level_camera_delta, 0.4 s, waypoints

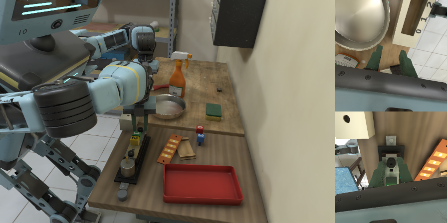R -81 496 646, -1 100 0, 100 1 8, 29. L -83 464 921, 0 100 -1, -99 0 13, 38. Base. Camera 563, 2 55 84, 100 -4 0

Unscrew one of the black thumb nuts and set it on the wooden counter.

R500499500500505499487 L500499500
